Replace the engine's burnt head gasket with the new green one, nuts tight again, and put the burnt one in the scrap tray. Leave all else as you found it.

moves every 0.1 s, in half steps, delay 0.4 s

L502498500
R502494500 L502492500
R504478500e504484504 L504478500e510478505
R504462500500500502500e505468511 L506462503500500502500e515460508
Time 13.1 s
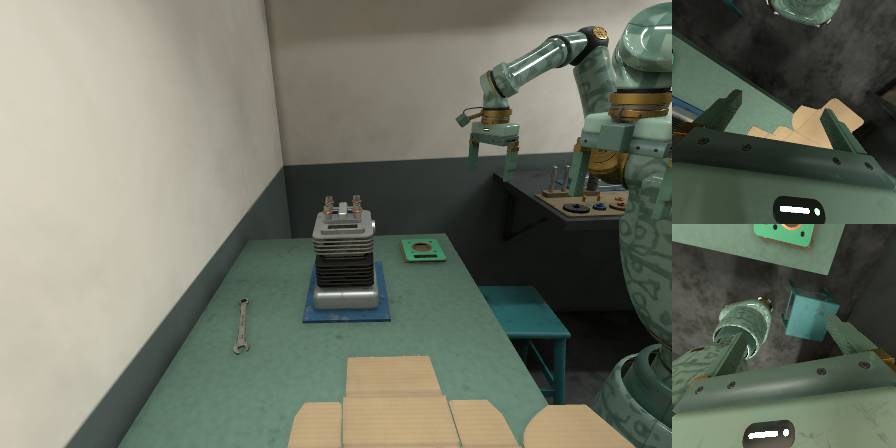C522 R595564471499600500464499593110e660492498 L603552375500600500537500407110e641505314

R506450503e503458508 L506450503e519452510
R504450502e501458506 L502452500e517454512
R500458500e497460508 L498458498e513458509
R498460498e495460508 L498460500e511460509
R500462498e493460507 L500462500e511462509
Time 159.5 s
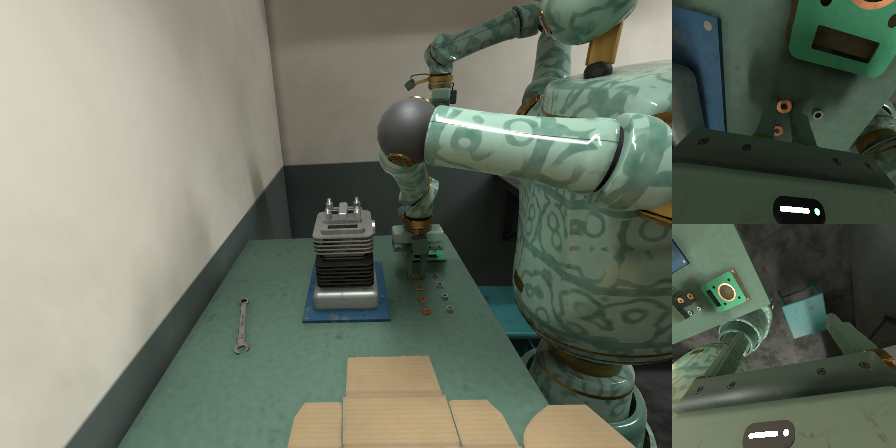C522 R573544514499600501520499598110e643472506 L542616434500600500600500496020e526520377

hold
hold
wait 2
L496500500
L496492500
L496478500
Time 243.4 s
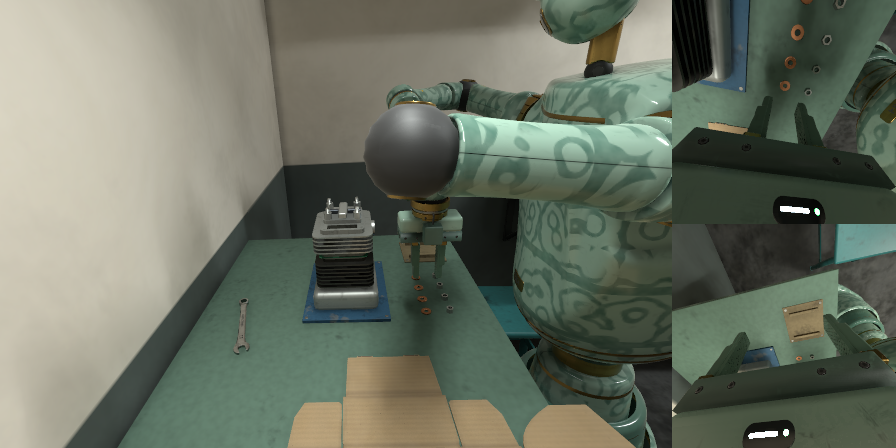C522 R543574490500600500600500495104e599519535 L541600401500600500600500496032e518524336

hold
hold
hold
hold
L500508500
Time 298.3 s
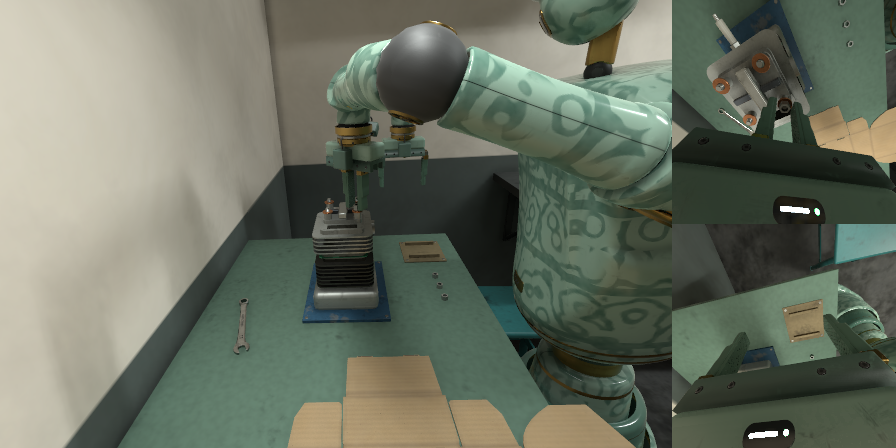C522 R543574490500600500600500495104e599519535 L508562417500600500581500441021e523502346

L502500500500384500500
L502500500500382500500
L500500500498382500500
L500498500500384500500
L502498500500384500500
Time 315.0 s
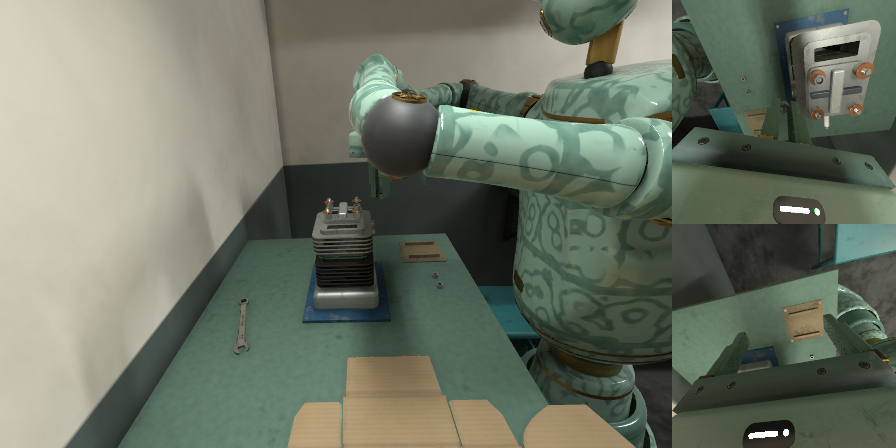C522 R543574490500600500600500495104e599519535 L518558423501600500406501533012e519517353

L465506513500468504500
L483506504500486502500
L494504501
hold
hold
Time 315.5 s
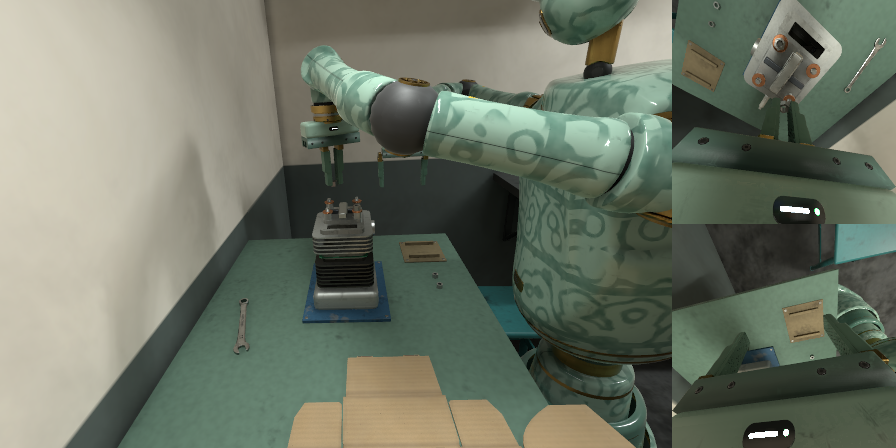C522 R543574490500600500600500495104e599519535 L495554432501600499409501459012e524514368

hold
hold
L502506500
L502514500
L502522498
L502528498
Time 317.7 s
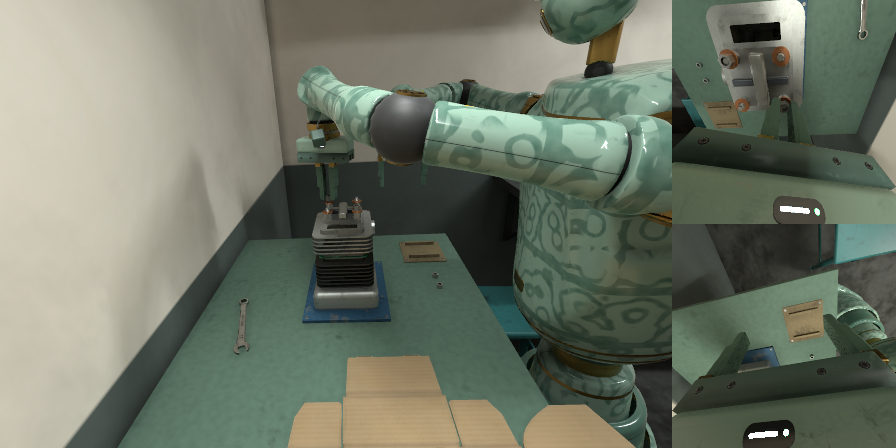C522 R543574490500600500600500495104e599519535 L493562432500600500414500551012e523517367

L502506498500612500500
L502506498500614500500
L502506498500612500500
L502506498500612500500e498502498
L502506498500612500500
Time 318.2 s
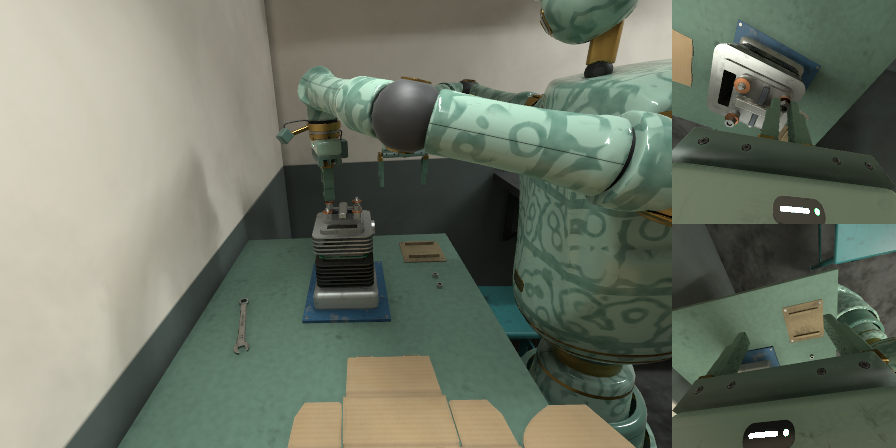C522 R543574490500600500600500495104e599519535 L493562432500600500492500600012e523514367

L502506498500612498500
L502506498500612498500
L502506498500612500500
L502506498500612500500
L502506498500614500500
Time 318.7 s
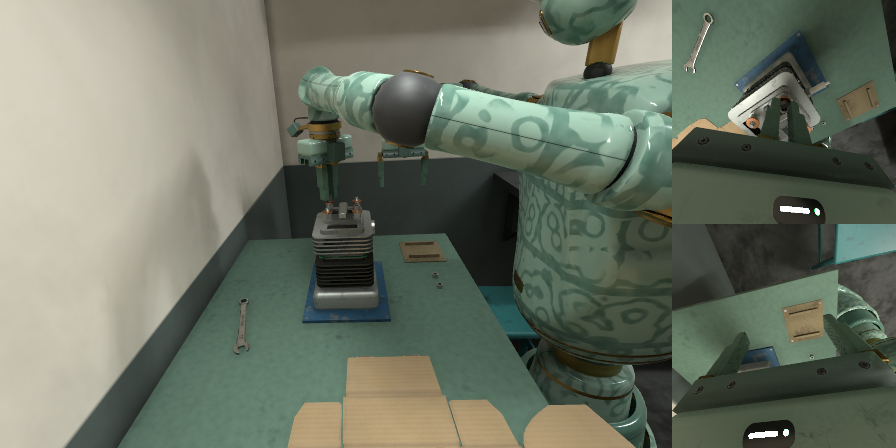C522 R543574490500600500600500495104e599519535 L493562432500600500589500546012e524512367

L500506498500614500500
L500506498500612500500
L500506498500612500500
L500506498500612500500
L500506498500612500500
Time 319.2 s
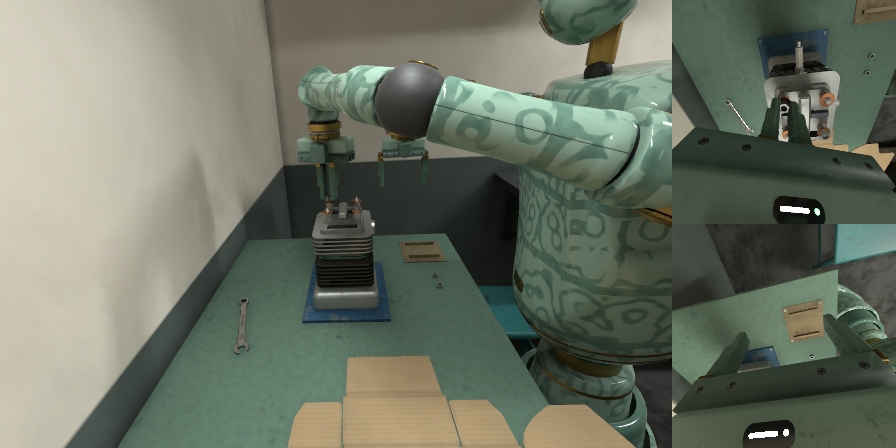C522 R543574490500600500600500495104e599519535 L493562432500600500589501454012e524510367

L500506498500612500500
L500506498500604500510
L500506498500566500509
hold
hold
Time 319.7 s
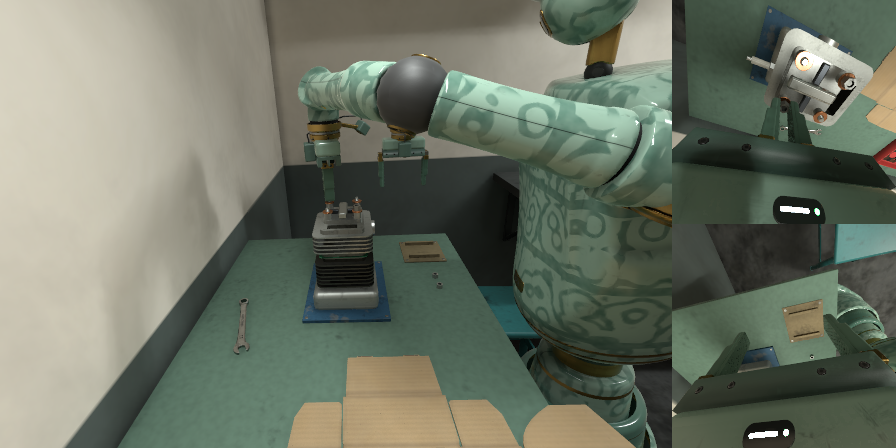C522 R543574490500600500600500495104e599519535 L493562432500600500492500400012e525508367

L502498500500500500500
hold
hold
hold
L502498500500450500500
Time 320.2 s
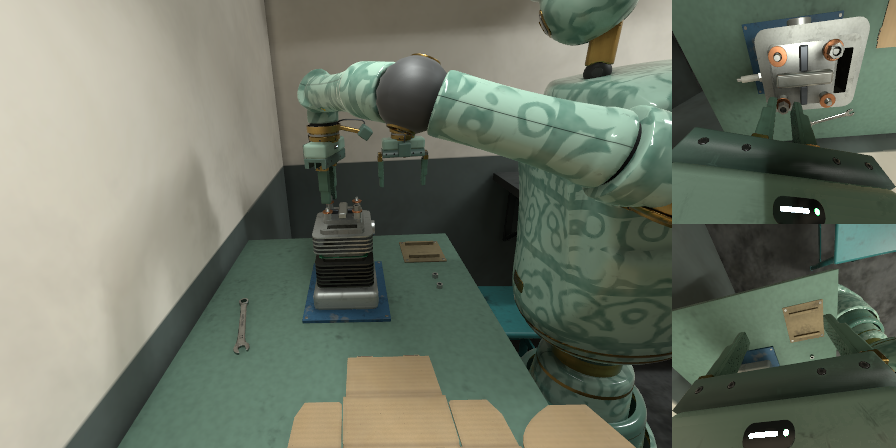C522 R543574490500600500600500495104e599519535 L493563432500600500464500407021e525508367

L502498500500400500500
L500498498500386500500e494510499
L500498498500384500500
L500498500500384500500
L502498500500384500500
L500498500498382500500
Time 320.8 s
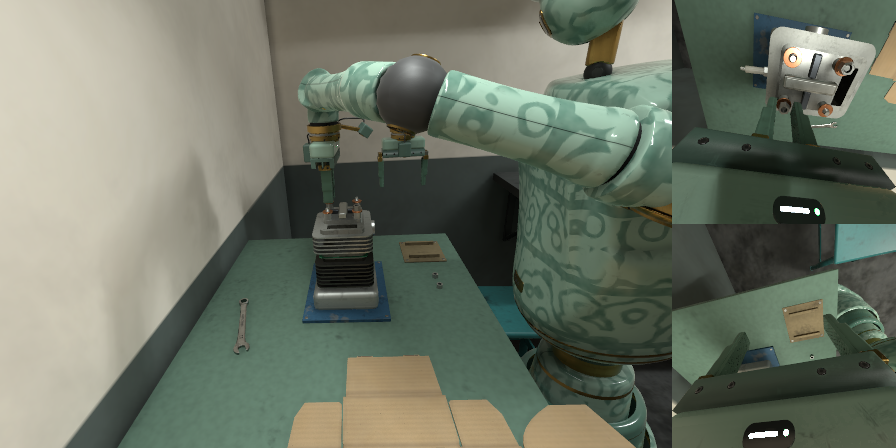C522 R543574490500600500600500495104e599519535 L493563432500600500511500401021e525509367

L500498498500382500500
L502498500500384500500
L500498498500384500500
L500500500500384500500e496512502
L502500500500384500500
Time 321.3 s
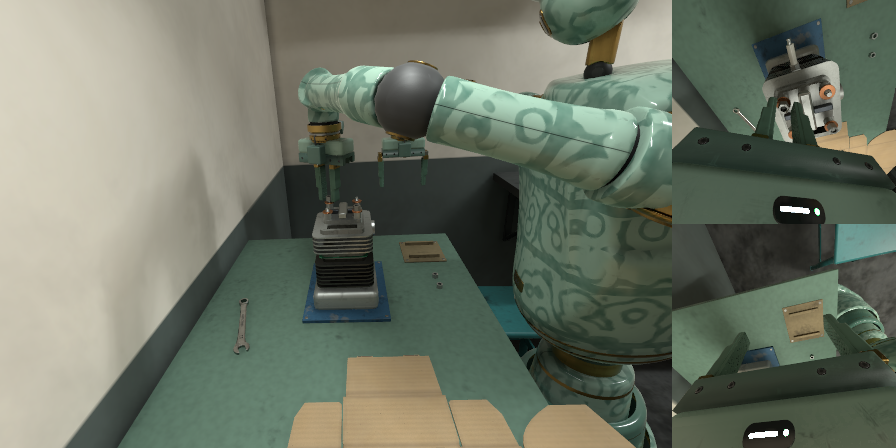C522 R543574490500600500600500495104e599519535 L493563432500600500594500467021e524510367

L502498498500384500500
L500498498500384500500
L500498500498384500500
L502498500498382500500
L502498500500382500500e496516500
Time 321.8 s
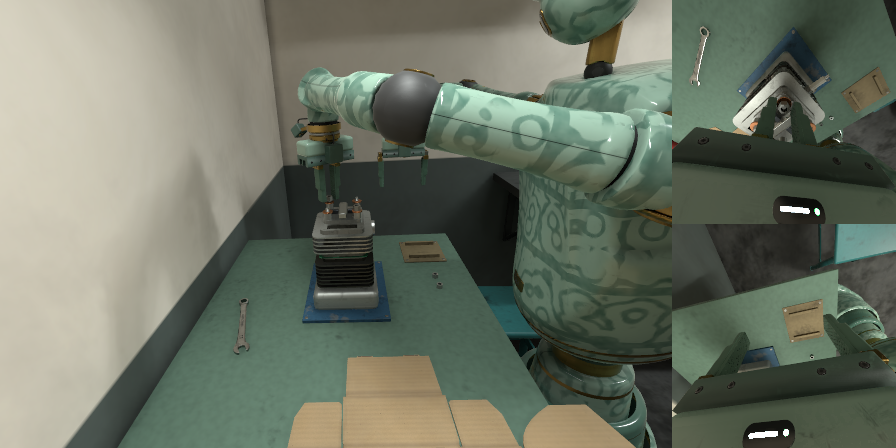C522 R543574490500600500600500495104e599519535 L493562432500600500571500570021e524512366

L500500498500384500500
L500500498500384500500
L502498500500384500500
L502498500500384500500
L502498500498384500500
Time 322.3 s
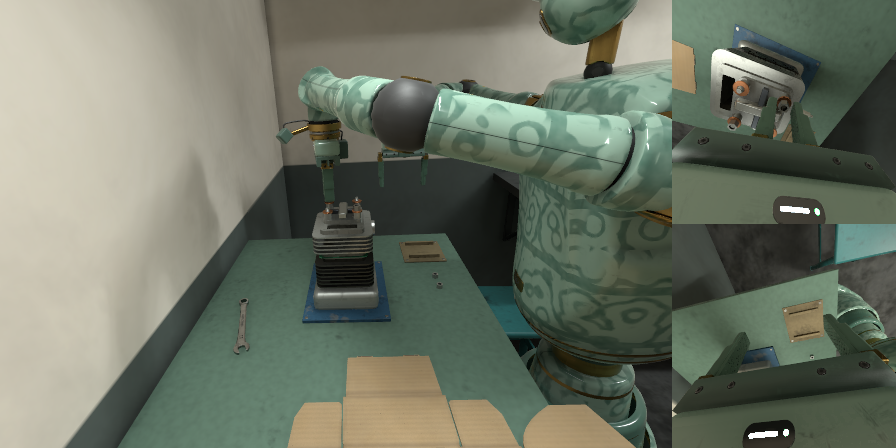C522 R543574490500600500600500495104e599519535 L493562432500600500468500595021e523515367

L500498498498384498500
L502498500500392500500
L502500500500432500500
L500500498500476500479
hold
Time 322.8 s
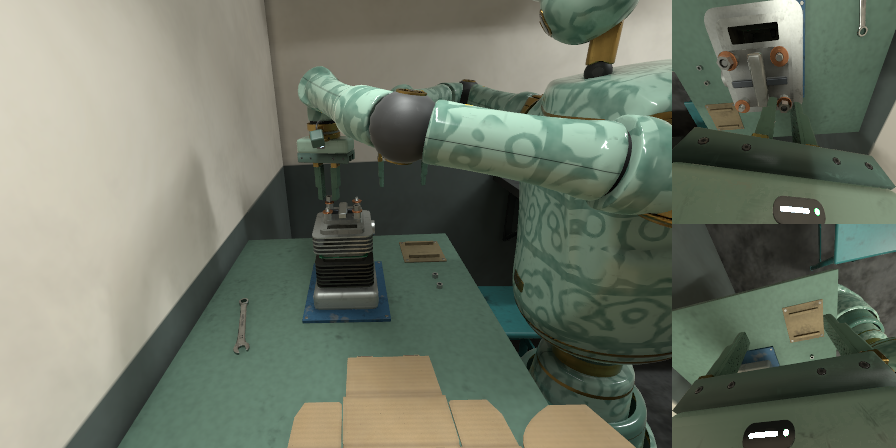C522 R543574490500600500600500495104e599519535 L493562432500600499401500513021e523518367

hold
hold
hold
hold
L500498500500550500500
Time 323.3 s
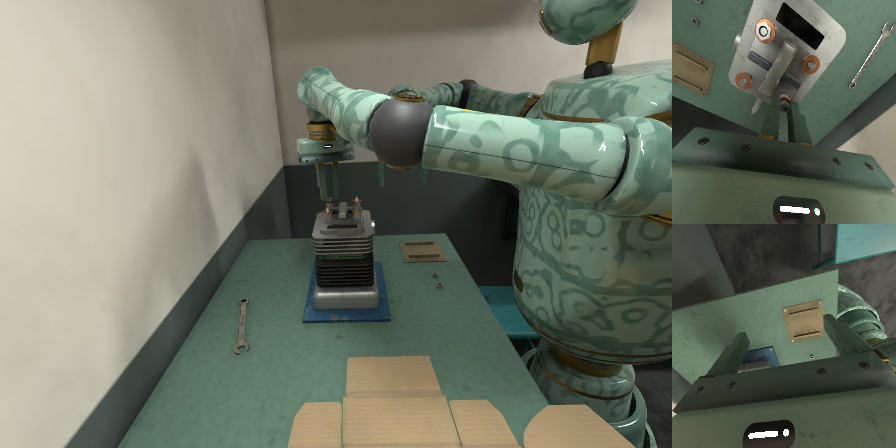C522 R543574490500600500600500495104e599519535 L493562432500600500404500472012e522519367

L500498500500600500500
L502498500502616502500e500490496
L502498500502616500500
L502498498500616500500
L502498498500616500500
L502498498500616500500
L502498498500616500500
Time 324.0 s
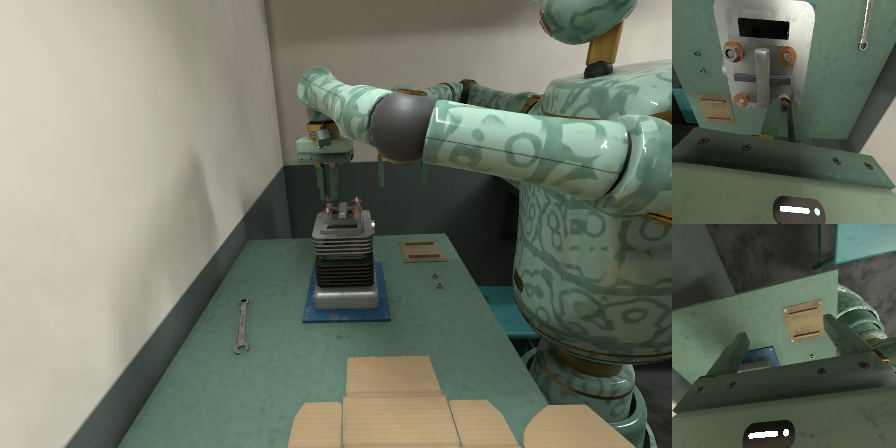C522 R543574490500600500600500495104e599519535 L493562432500600500409500541012e523516367

L502498498502616500500
L502498498502616500500
L502498498500618502500e500496500
L502500498500618502500
L502500498500616500500
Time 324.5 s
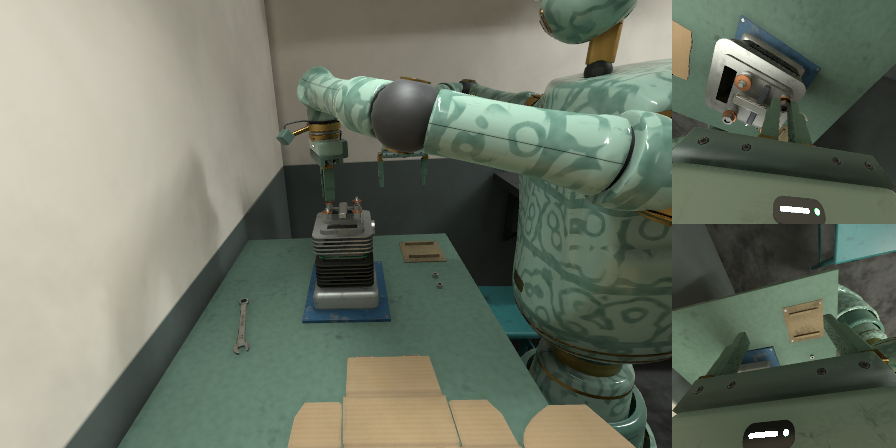C522 R543574490500600500600500495104e599519535 L493562432500600500497500600012e524513367

L502500498500616500500
L502500498500616500500
L502500498500616500500
L502500498500616500500
L500500498500616500500
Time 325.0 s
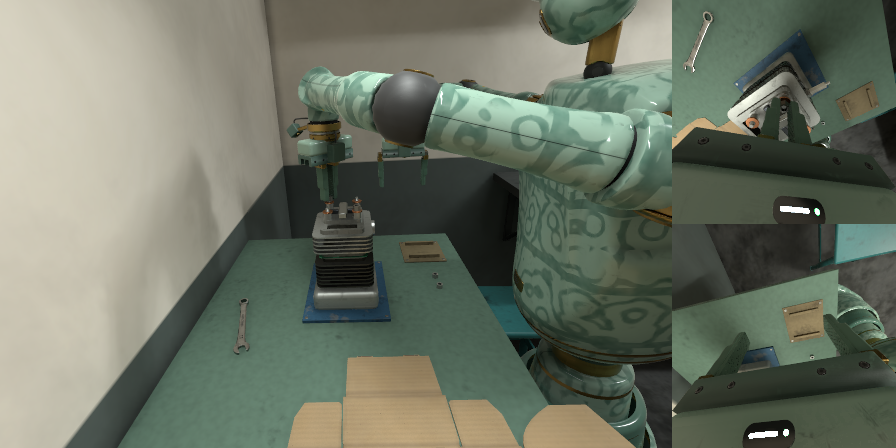C522 R543574490500600500600500495104e599519535 L493562432499600500589501546012e524511367

L500500498500618500500
L500500498500618500500
L500500498500616500500
L500500498500616500500
L500500498500616500500
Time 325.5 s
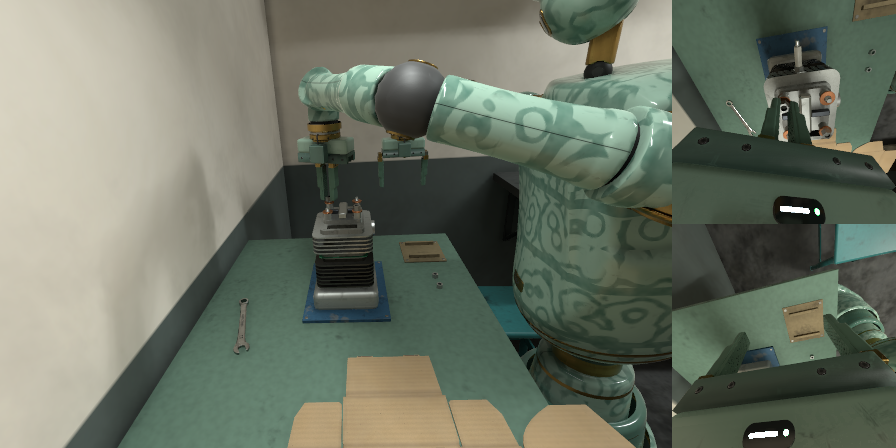C522 R543574490500600500600500495104e599519535 L493562432500600500580501441012e525509367

L500500498500608500510
L500500498500568500509
hold
L502498500
hold
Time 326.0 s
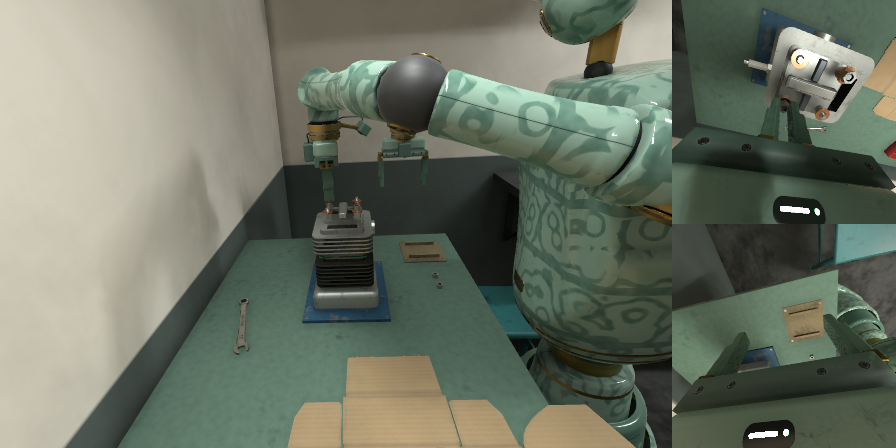C522 R543574490500600500600500495104e599519535 L493562432500600500493500400012e525508367

hold
hold
L500500500500450500500
L502498500500402500500e496508500
L502498500500386500500
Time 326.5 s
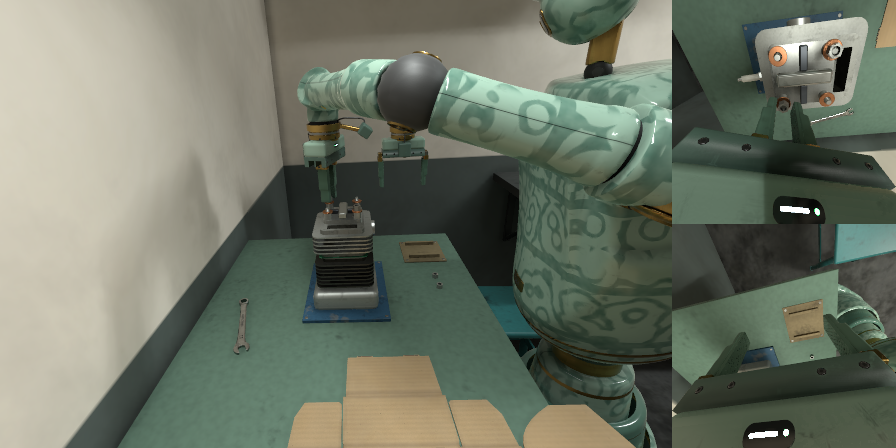C522 R543574490500600500600500495104e599519535 L493562432500600500464500407021e525507368

L500500498500384500500
L500498498500382500500
L500498498500382500500
L502500500500384500500
L502500500500384500500
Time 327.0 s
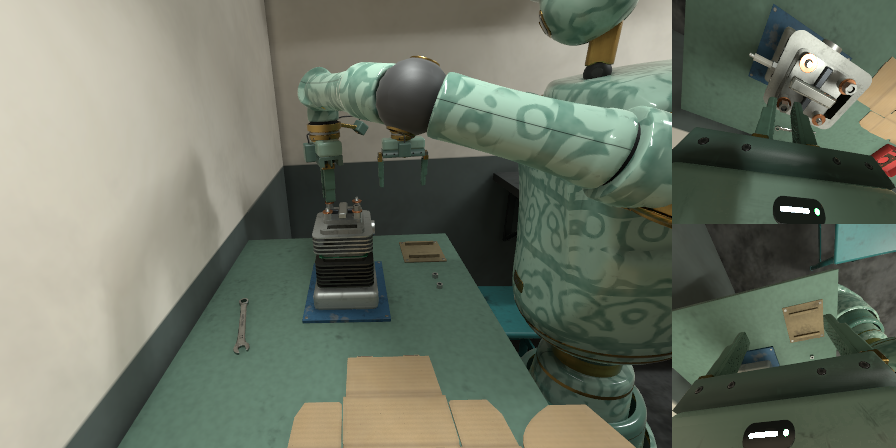C522 R543574490500600500600500495104e599519535 L493562432500600500543500410021e525509367

L500498500500384500500e496512500
L500498498500384500500
L500500498500384500500
L502500500498384500500
L502498500498382500500
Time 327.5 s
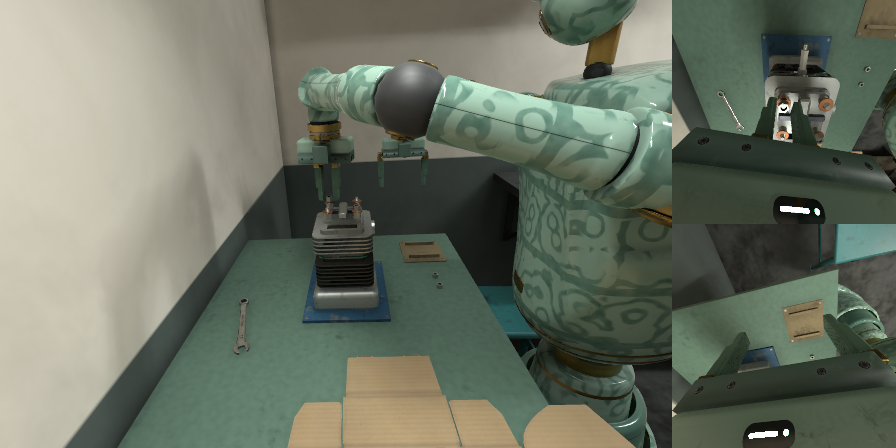C522 R543574490500600500600500495104e599519535 L493562432500600500600500499021e524510367

L502498500500382500500
L500500498500384500500
L500500498500384500500
L500498500500384500500e496516500
L502498500500384500500
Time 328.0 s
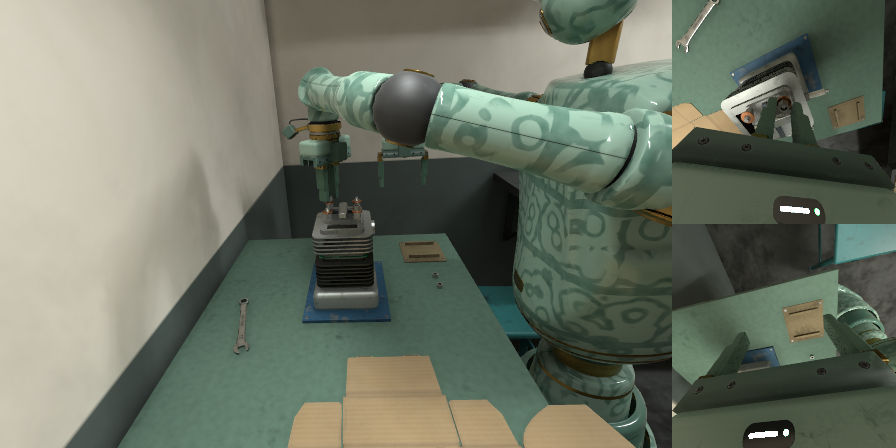C522 R543574490500600500600500495104e599519535 L493562432500600500544500590021e524512367

L502500498498384500500
L502500498498384500500
L502500500500384500500
L502498500500382500500
L500498500500382500500
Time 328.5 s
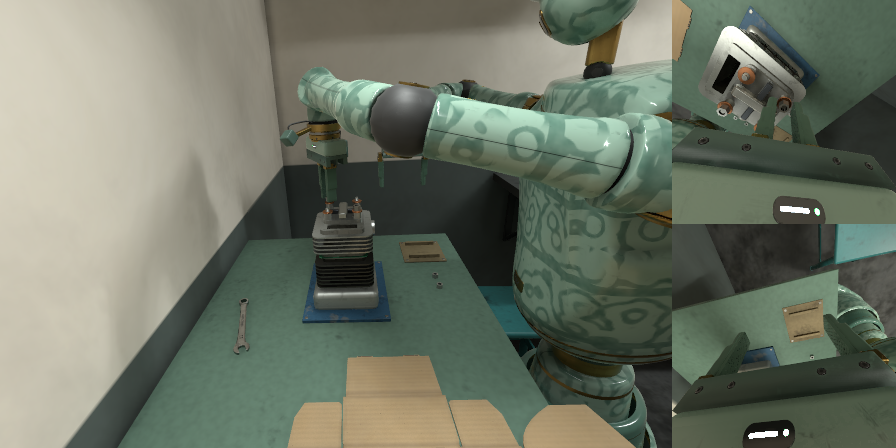C522 R543574490500600500600500495104e599519535 L493562432500600500439500579021e523516367

L500498500500392500500
L500500498500434500500
L502500498500478500479
hold
hold
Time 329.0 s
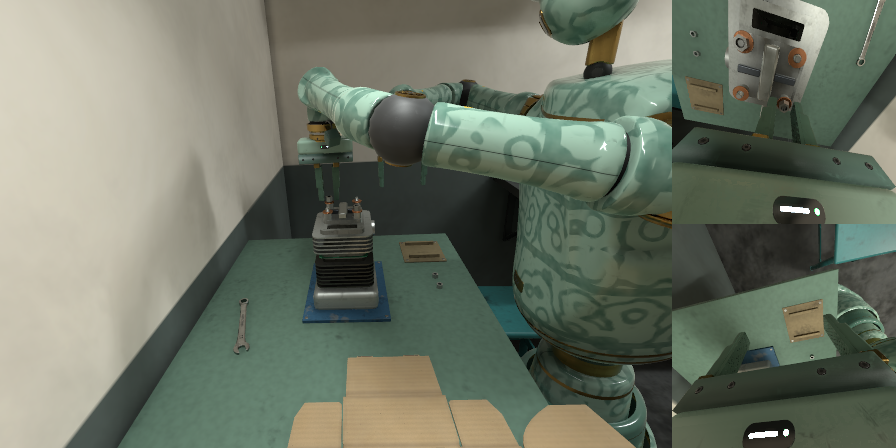C522 R543574490500600500600500495104e599519535 L493562432500600500402500482021e522518367

hold
hold
hold
L500498500500550500500
L500500500500598500500
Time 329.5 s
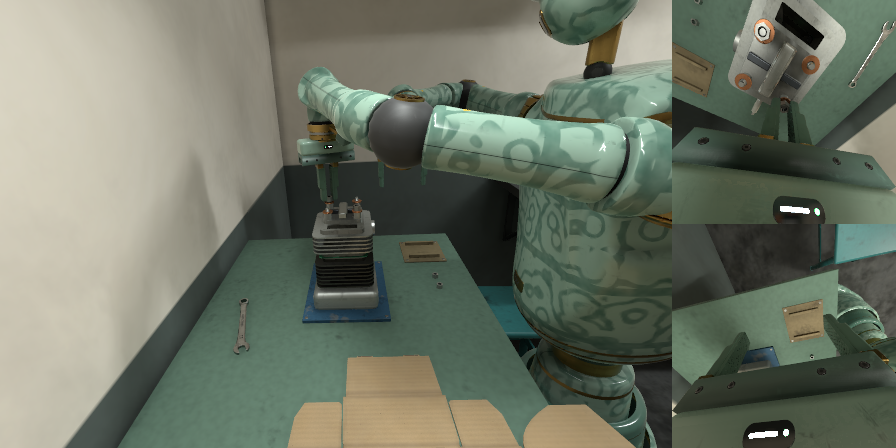C522 R543574490500600500600500495104e599519535 L493562432500600500404500472012e522519367

L502500500500614500500e502494500
L502500500500616500500
L502500500500616500500
L502500500502616500500
L502500500502616500500
L502500498500618500500
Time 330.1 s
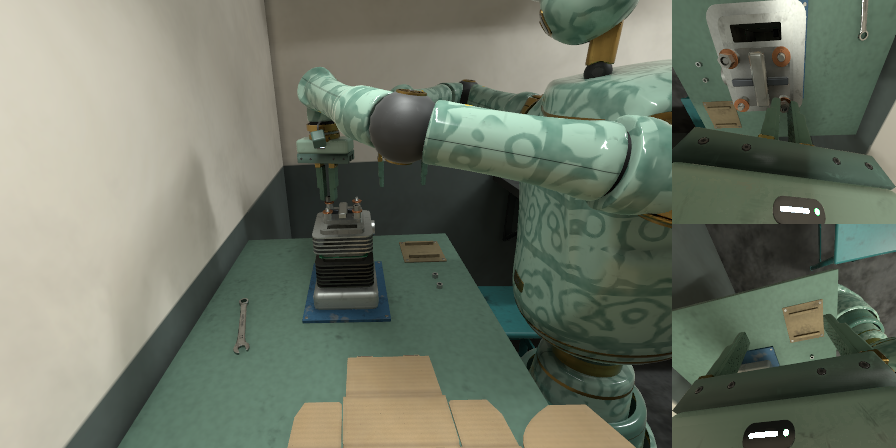C522 R543574490500600500600500495104e599519535 L493562432500600500414500551012e523517367

L502500498500618500500
L502500498502616500500
L502500498502616500500
L502500498500616500500
L502500498500616500500
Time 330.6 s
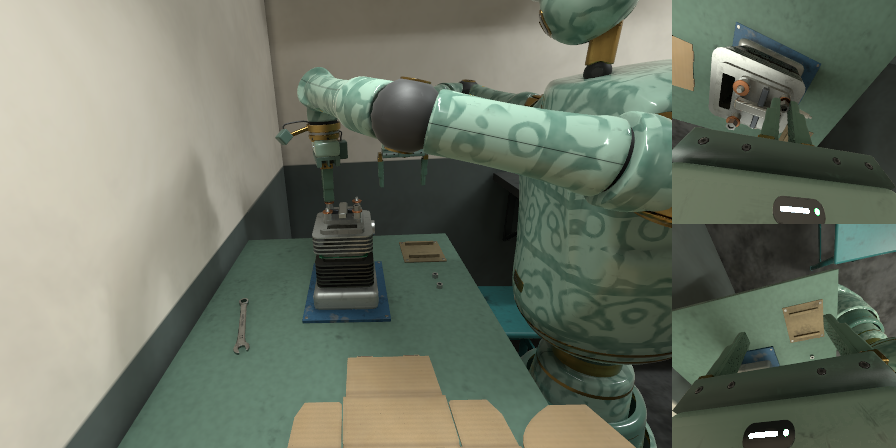C522 R543574490500600500600500495104e599519535 L493562432500600500497500600012e523514367

L502500498500616500500
L502500498502616500500
L502500498502616500500
L502500498500616500500
L500500498500618500500
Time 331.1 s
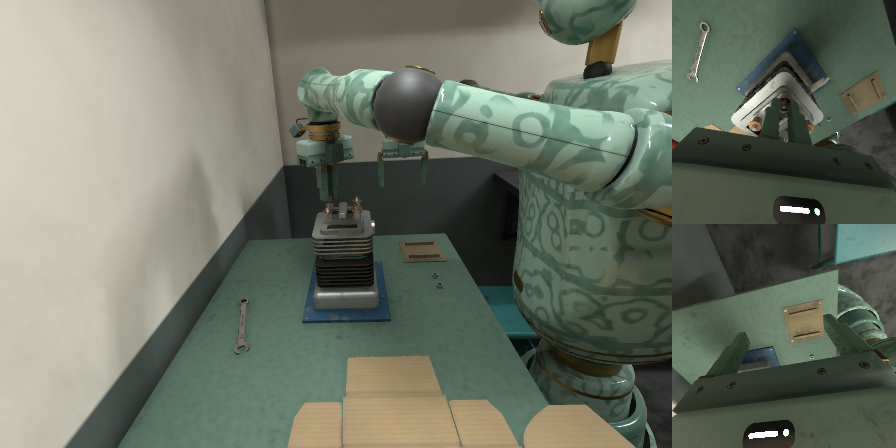C522 R543574490500600500600500495104e599519535 L493562432500600500593500536012e524510367

L500500498500618500500
L500500498500616502500
L500500498502616500500e498502498
L500500498502616500500
L500500498500616500500
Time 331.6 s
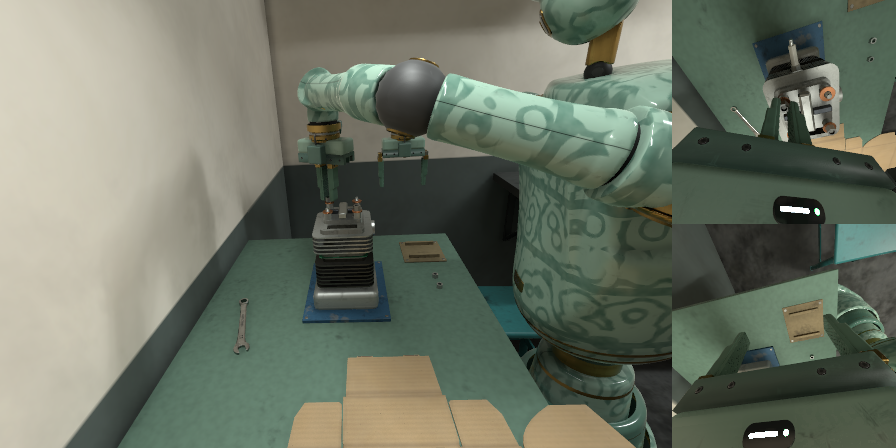C522 R543574490500600500600500495104e599519535 L493562432500600500580500440012e525509367

L500500498500608500510
L500500498500568500509
hold
hold
L502498500500500502500
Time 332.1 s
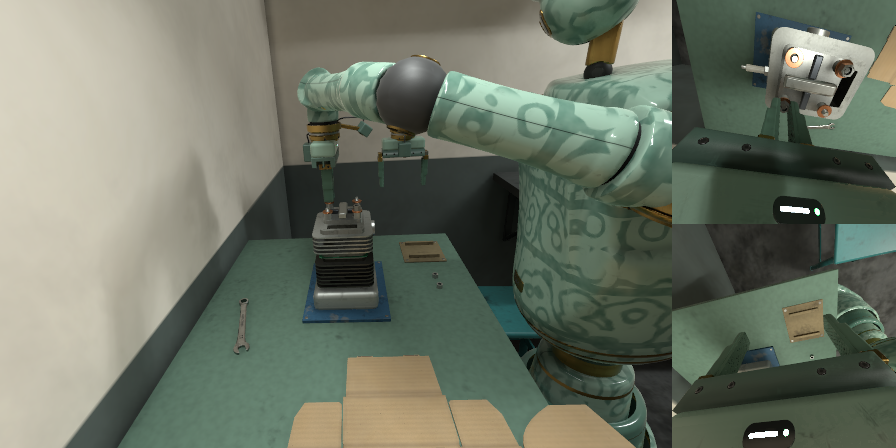C522 R543574490500600500600500495104e599519535 L493562432501600500483500401012e525508367

hold
hold
hold
L500500500500454500500
L500498500500408500500
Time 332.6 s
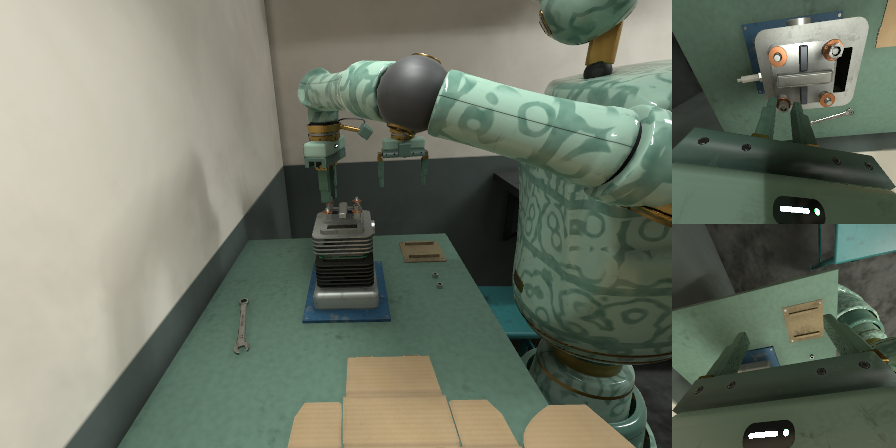C522 R543574490500600500600500495104e599519535 L493563432500600500463500407021e525508367

L502498500500394500500
L502498500500394500500
L502500500500394500500
L500500500500394500500
L500500498500394500500e494514495
L500498498500394500500
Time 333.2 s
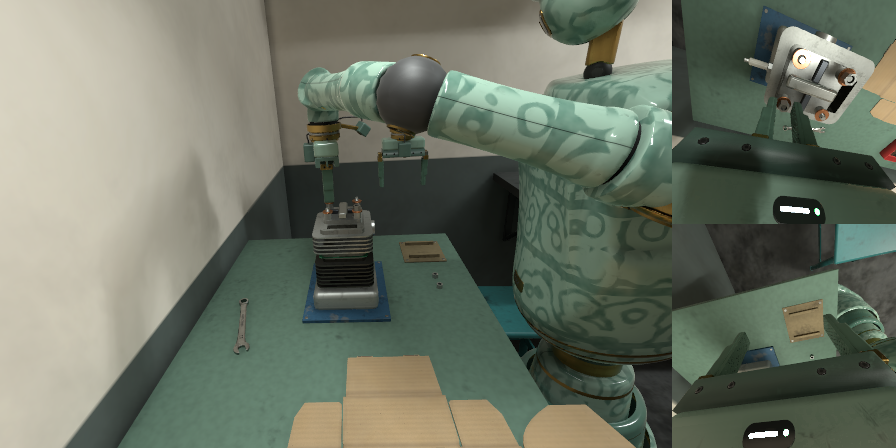C522 R543574490500600500600500495104e599519535 L493563432500600500527500404021e525508367

L500498498500394500500
L502500500500392500500
L502500500500392500500
L500498498500394500500
L500498498500394500500
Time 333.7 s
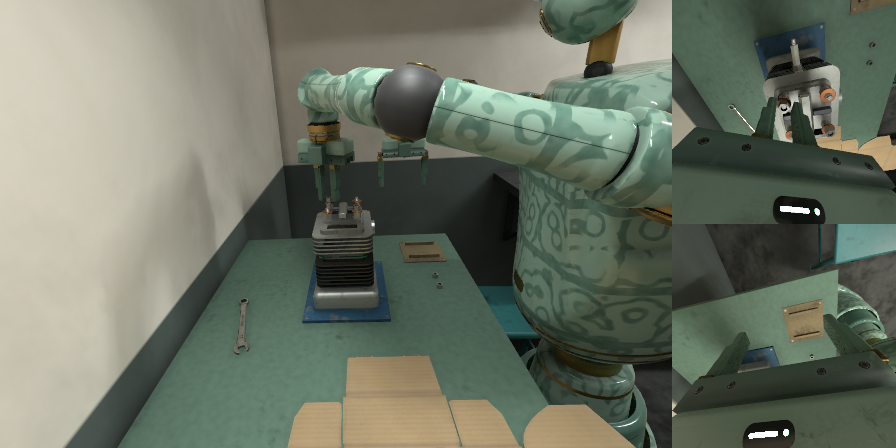C522 R543574490500600500600500495104e599519535 L493563432500600500593500463021e524510367

L502500500498394500500
L502500500498394500500
L502498500500402500500
L500498498500438500500
hold
